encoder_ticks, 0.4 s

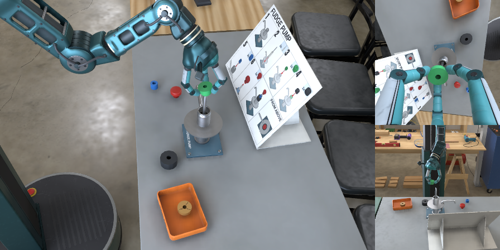R joints 18 30 95 -24 -81 -149, 572 -213 1077, 16 -9 -98, -59 79 -17, 33, tips 0 -25 150, 23 13 151, -20 11 151. Torso joints 811. Base. Camera 231 -889 1817, 25 59 -77, 93 -37 2
2254,2394,3130,1778,1127,347,33,0,-25,150,23,13,151,-20,11,151,811,0,0,2048

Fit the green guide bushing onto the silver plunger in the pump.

2233,2468,2982,1806,1083,334,18,1,3,135,-13,-12,122,9,-3,134,811,0,0,2048
